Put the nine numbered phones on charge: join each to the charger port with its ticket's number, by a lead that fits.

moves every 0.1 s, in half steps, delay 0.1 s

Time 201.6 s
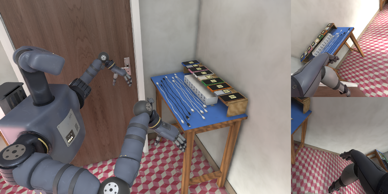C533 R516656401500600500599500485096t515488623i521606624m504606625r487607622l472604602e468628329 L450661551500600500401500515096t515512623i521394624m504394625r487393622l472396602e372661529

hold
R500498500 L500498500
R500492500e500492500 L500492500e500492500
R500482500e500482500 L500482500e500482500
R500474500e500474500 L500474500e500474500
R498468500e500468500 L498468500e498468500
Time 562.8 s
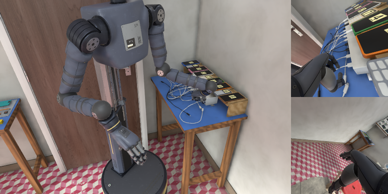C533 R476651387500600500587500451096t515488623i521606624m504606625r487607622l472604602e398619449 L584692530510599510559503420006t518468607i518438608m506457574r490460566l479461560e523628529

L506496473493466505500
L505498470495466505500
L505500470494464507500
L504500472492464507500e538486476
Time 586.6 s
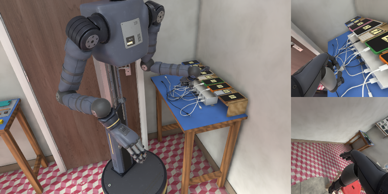C533 R476648387500600500587500451096t515488623i521606624m504606625r487607622l472604602e398617449 L570671538515598510529505405000t518464606i518443608m507455563r490457556l478458551e499625546

L561506419503520507500e559512435
L563508420505500515500e566508377
L563510418504490517500e571498364
L561512417504494511500e575488400
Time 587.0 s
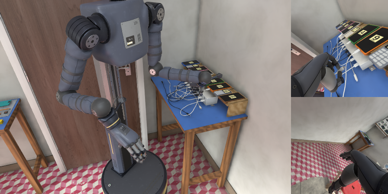C533 R476648387500600500587500451096t515488623i521606624m504606625r487607622l472604602e398617449 L581672523508599511523509403000t518464606i518443608m507455563r490457556l478458551e509626532

L558512431e573484438
L555512445
L550512460498498500500t501485492i504517489
L545512471
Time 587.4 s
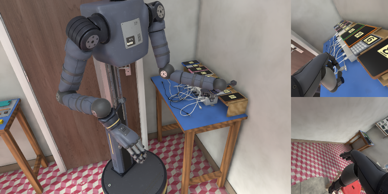C533 R477648387500600500587500451096t515488623i521606624m504606625r487607622l472604602e398617449 L593675509505599513524512404000t518464606i518443608m507455563r490457556l478458551e525623516

L538510484
L528508494
L518504502
L509502504
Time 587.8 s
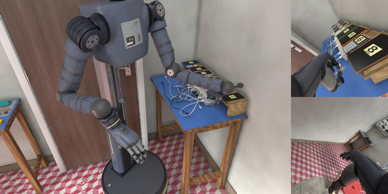C533 R477648387500600500587500451096t515488623i521606624m504606625r487607622l472604602e398617449 L601677506504599513525511404000t518464606i518443608m507455563r490457556l478458551e534619511

L504500501
hold
hold
hold
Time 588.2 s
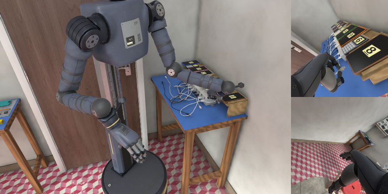C533 R477648387500600500587500451096t515488623i521606624m504606625r487607622l472604602e398617449 L602677506504599512525511404000t518464606i518443608m507455563r490457556l478458551e535619510

L502500500
L508500502506504499500
L514498501511506498500
L516498502509504498500
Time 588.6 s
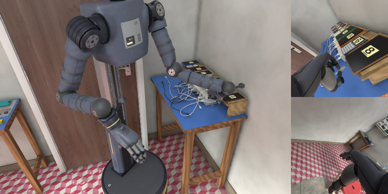C533 R476648387500600500587500451096t515488623i521606624m504606625r487607622l472604602e398617449 L603677507505599515523514404000t518464606i518443608m507455563r490457556l478458551e535619510

L514498503506502499500
L512498503
L510500502
L508500502500496500500
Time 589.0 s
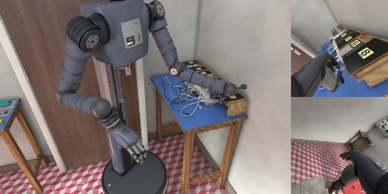C533 R477648387500600500587500451096t515488623i521606624m504606625r487607622l472604602e398617449 L605677507506598519521517404000t518464606i518443608m507455563r490457556l478458551e538617509

L508500502500494500500
L510498502500492500500
L510498502500492500500
L512498503498492498500i504517487
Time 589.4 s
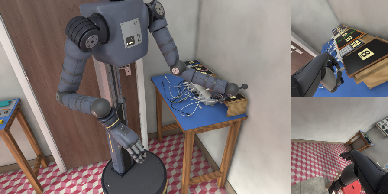C533 R476648387500600500587500451096t515488623i521606624m504606625r487607622l472604602e398617449 L606677507504598519526518405000t516464606i518443609m507455563r490457556l478458551e541616508

L512500503498492498500
hold
L510498500500498500500
hold
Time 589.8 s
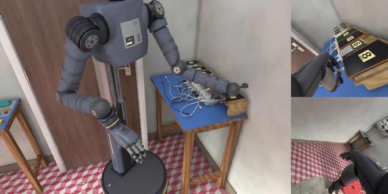C533 R476648387500600500587500451096t515488623i521606624m504606625r487607622l472604602e398617449 L606677508504598519530517406000t515463606i518443608m507455563r490457556l478458551e542615508

hold
L510500500
L512500501500498500500t506481489i505520484
L514500501500492500500t506480488i505521483
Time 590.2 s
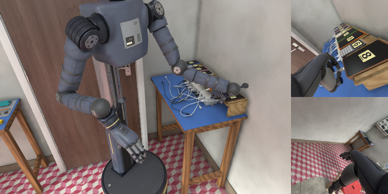C533 R476648387500600500587500451096t515488623i521606624m504606625r487607622l472604602e398617449 L606677508504598519530517406000t515463606i518443608m507455563r490457556l478458551e543615508

L516500502500488500500t506479488i505522483
L518500502500488500500
L518500502498492500500
L518500504498496498500
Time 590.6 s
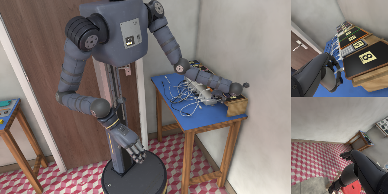C533 R476648387500600500587500451096t515488623i521606624m504606625r487607622l472604602e398617449 L607677507502598520537518409000t515463606i519443608m507455563r490457556l478458551e546612506

hold
hold
L520500504500492500500
L521500505500486500500t508476483i506525479
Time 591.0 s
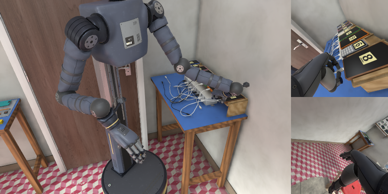C533 R476648387500600500587500451096t515488623i521606624m504606625r487607622l472604602e398617449 L607677508502598520540517410000t514463606i519443608m507455563r490457556l478458551e547611505

L521500505500486500500t509475482i507526478
L521500505500490498500t508474480
L521498505t508475481
hold
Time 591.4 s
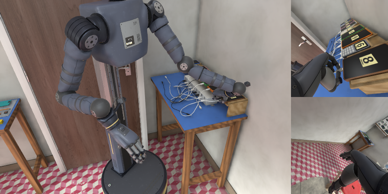C533 R476648387500600500587500451096t515488623i521606624m504606625r487607622l472604602e398617449 L608677508500598520547518413000t513462605i518443608m507455563r490457556l478458551e550609504

hold
hold
L521498507498500500500
L523498507498498500500
L525498508500496498500
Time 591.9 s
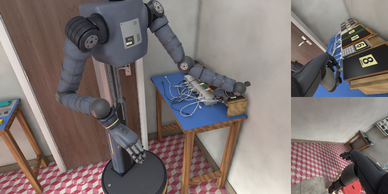C533 R476648387500600500587500451096t515488623i521606624m504606625r487607622l472604602e398617449 L608677508500598520547517414000t512461605i518443608m507455563r490457556l478458551e551609505

L525498506500494498500
hold
hold
hold
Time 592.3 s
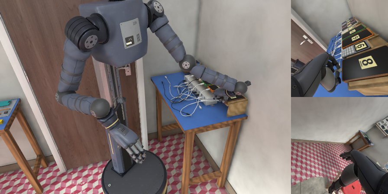C533 R476648387500600500587500451096t515488623i521606624m504606625r487607622l472604602e398617449 L609677508500598520550517415000t510460605i518443608m507455563r490457556l478458551e553607504

hold
hold
L520498502
hold
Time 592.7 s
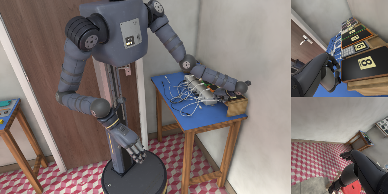C533 R476648387500600500587500451096t515488623i521606624m504606625r487607622l472604602e398617449 L609677508500598520550517415000t510460605i518443608m507455563r490457556l478458551e554607504

hold
hold
L506496499t506487492i503515491
L497496497t500501500i500501500
L493500496500504500500t500501500i500499500
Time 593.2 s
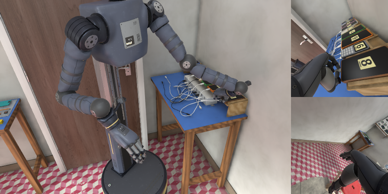C533 R476648387500600500587500451096t515488623i521606624m504606625r487607622l472604602e398617449 L609677508501598519550516415000t510461605i519443609m507455563r490457556l478458551e552608504

L491500496500508502500t500502499i499497499
L486496497500514502500t500503499i500497499
L484490498500518500500t500503500
L482478506502514500500i500498500
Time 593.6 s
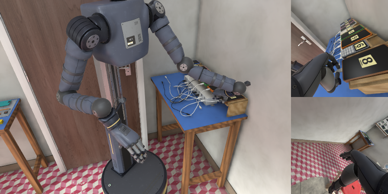C533 R477648387500600500587500451096t515488623i521606624m504606625r487607622l472604602e398617449 L607676508501598519544517412002t509464604i518439608m507455563r490457556l478458551e546612506

L476470515t503502501i499500500m500501505r500501502l500500502
L467474538500502500500t506502502m500502507r500502506l500501503e443532518
L454484561t506501501i500501499m500502508r500501504e426536519
L443492580i500501500m500500506r500501503l501502505e420536529
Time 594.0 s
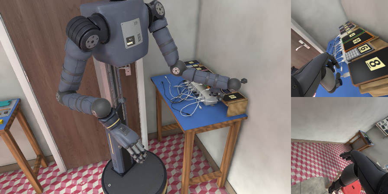C533 R477648387500600500587500451096t515488623i521606624m504606625r487607622l472604602e398617449 L602671513502598519539517410004t514466606i518439608m507457568r490459560l478459554e534619510

L440496587t502500500m500500502r500502504l500501503e423532544
L439498591m500500502l500500503e429528554
L440498593t501500500m500500502l500500502e431522563
L441500591r500500502e434518567
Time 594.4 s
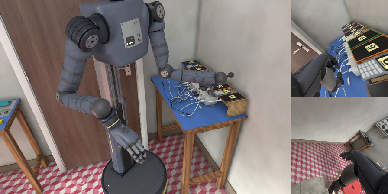C533 R476648387500600500587500451096t515488623i521606624m504606625r487607622l472604602e398617449 L589670531503598519539517410003t517467606i518439608m507457572r490461564l478460557e518625521

L439500589r500499501e436512566
L440500587r500499501l501500501e437504564
L439498589r500499501e438498568
L439500589500498500500l501501501e439494564
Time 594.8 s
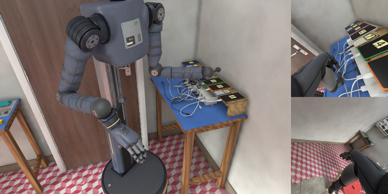C533 R477648387500600500587500451096t515488623i521606624m504606625r487607622l472604602e398617449 L576670550503598519539517410004t517467606i518439608m507457574r490460565l479460559e504626535

L442500587500494500500
L445500584498482500500
L448498579496468499500
L449498575496462499500
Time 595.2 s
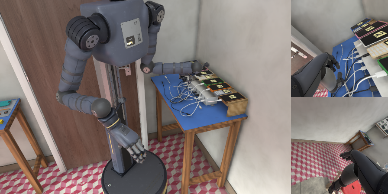C533 R476648387500600500587500451096t515488623i521606624m504606625r487607622l472604602e398617449 L565670567502598518545516412004t517467606i518439608m507457574r490460566l479461560e495625542

L449500575496460499500e493496515
L449500575496460499500e496496518
L450500577496460501500e500498518
L448500577496460501500
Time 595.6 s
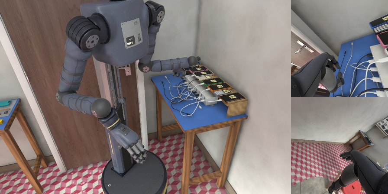C533 R477648387500600500587500451096t515488623i521606624m504606625r487607622l472604602e398617449 L552670585497599514571512430004t517467606i518439608m507457574r490460566l479461560e493624545

L448498577496460499500
L449498575496462499500
L451502575496462499500e520500513
L451510575496460499500
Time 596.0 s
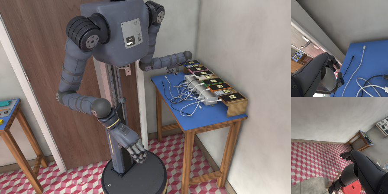C533 R477648387500600500587500451096t515488623i521606624m504606625r487607622l472604602e398617449 L541670601494599510588510453004t517467606i518439608m507457574r490460566l479461560e495624549

L453520572496460499500
L459538565496462499500
L466558554496462499500
L478570536496464499500
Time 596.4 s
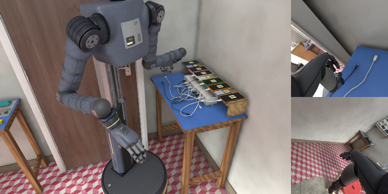C533 R476648387500600500587500451096t515488623i521606624m504606625r487607622l472604602e398617449 L533674614493600505597508477004t517467606i518439608m507457574r490460566l479461560e500623553

L487574522496466499500
L493568513498474500500
L494556509500482500500
L495540503
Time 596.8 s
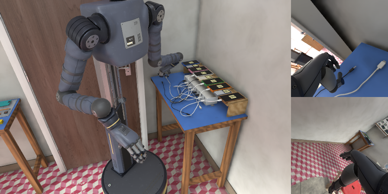C533 R477648387500600500587500451096t515488623i521606624m504606625r487607622l472604602e398617449 L529689619493600500600507501004t517467606i518439608m507457574r490460566l479461560e510622558

L498526500500498500500
L498514500
L500508500
hold
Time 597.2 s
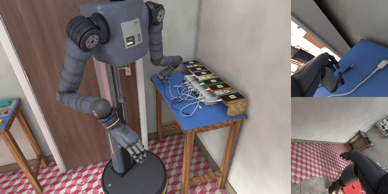C533 R476648387500600500587500451096t515488623i521606624m504606625r487607622l472604602e398617449 L528696620493600500600507505004t517467606i518439608m507457574r490460566l479461560e513621560

hold
hold
L494512511500502500500
L489524522
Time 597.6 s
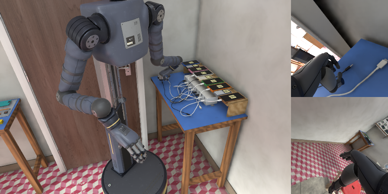C533 R477648387500600500587500451096t515488623i521606624m504606625r487607622l472604602e398617449 L529697620493600500600507504004t517467606i518439608m507457574r490460566l479461560e514621560

L491530523500504500500
L495530515
L496524507
L498516502
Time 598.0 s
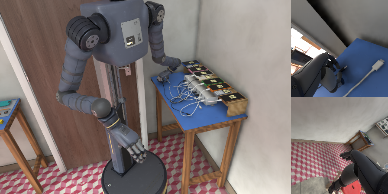C533 R477648387500600500587500451096t515488623i521606624m504606625r487607622l472604602e398617449 L527703624493600500600507502004t517467606i518439608m507457574r490460566l479461560e517618566

L500508500500500500500
L500504498
hold
Lt501500501
Lt501497501i501504500
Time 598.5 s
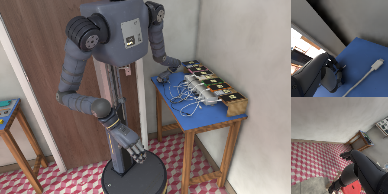C533 R476648387500600500587500451096t515488623i521606624m504606625r487607622l472604602e398617449 L527704624493600500600507502003t517466606i518440608m507457574r490460566l479461560e518618566

Lt501496501i501505500
Li500505500
Lt500502500i500500499
Lt500500499i500503498r500500499l500500499
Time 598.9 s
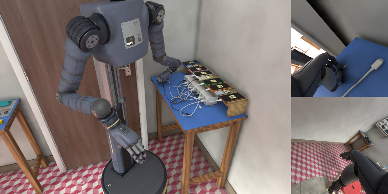C533 R476648387500600500587500451096t515488623i521606624m504606625r487607622l472604602e398617449 L527704624493600500600507502000t518464606i518443608m507457574r490460566l479461560e518618566

Lt500496497i501505497m500500497r500500497l500500497
Lt500494498i501507497
R500500500 Lt501494498m500500497r500500497l501500497
Lt501494498i501506497m500500497r500500497l501499497
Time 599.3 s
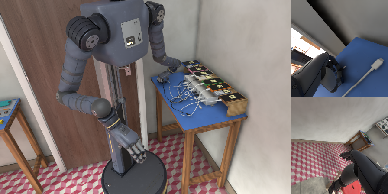C533 R477648387500600500587500451096t515488623i521606624m504606625r487607622l472604602e398617449 L527704624493600500600507502000t518464605i519445607m507457571r490460563l479461557e518618566

Lt501493497i501507497m500500497r500500497
Lm500500497r500500497l500500498
L500498500t501491496i502508496m500500497r500499497l500500498
L502486498t502487493i503512493m500500497
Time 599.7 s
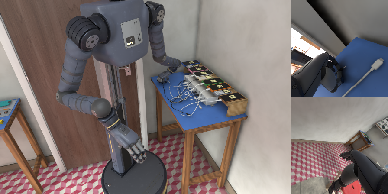C533 R476648387500600500587500451096t515488623i521606624m504606625r487607622l472604602e398617449 L527704624493600500600507502000t518463605i519445608m507457567r490460559l479460554e518618566

L505470495500502500500t502486492i503513492m500500497r500499498l500499498
L515454489502512500500t502485492i503514491m500499498
L524440483502524498500m500499498r500499498l500499499
L534428475503532497500m500499499l500499499
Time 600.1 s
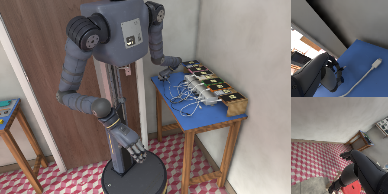C533 R477648387500600500587500451096t515488623i521606624m504606625r487607622l472604602e398617449 L529697623493600501600507496000t518462605i519445608m507456564r490459557l479460552e514620562

L540422468503536497500e451514463
L546422459503538497500i503514491m500499499r499499499e454510469
L547428453503540497500
L549436443503540497500
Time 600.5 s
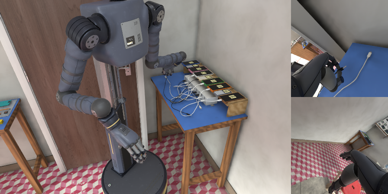C533 R476648387500600500587500451096t515488623i521606624m504606625r487607622l472604602e398617449 L538681615497600505595505471000t518462605i519445608m507455563r490458556l478459551e504623554

L551446436503538497500
L551456427503538497500
L548466421503540497500
L547476416503540497500e474500478
